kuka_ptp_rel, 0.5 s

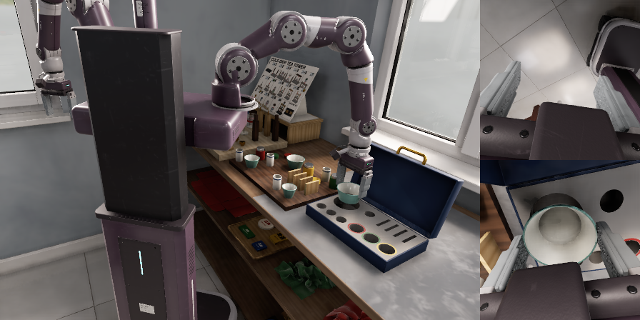R joints 69 56 24 85 0 15 -23, 201 -560 104, 0 0 -100, -73 -69 0, 87. L joints 66 25 27 103 0 25 -66, 203 516 258, 0 0 -100, 0 -100 0, 94. Torso joints 837. Base. Camera -825 -400 645, 89 19 -42, 22 -97 3

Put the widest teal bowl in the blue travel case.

R: PTP_REL {A1 -0.69, A2 5.24, A3 0.21, A4 -3.93, A5 -2.16, A6 -1.35, A7 2.80}
R: GRIP(77.5)
